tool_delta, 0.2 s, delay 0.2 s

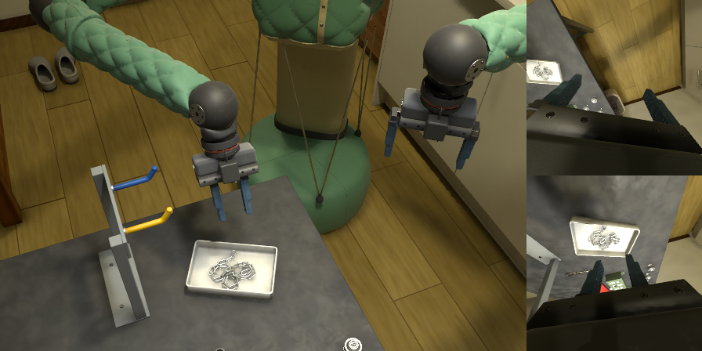R -57 856 667, 15 90 -40, 95 -2 31, 40. L 275 711 674, 0 100 0, 97 0 -25, 110. Camera 996, 0 75 66, 100 0 0

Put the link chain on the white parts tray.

R501500493500500500500 L500500500500500500500
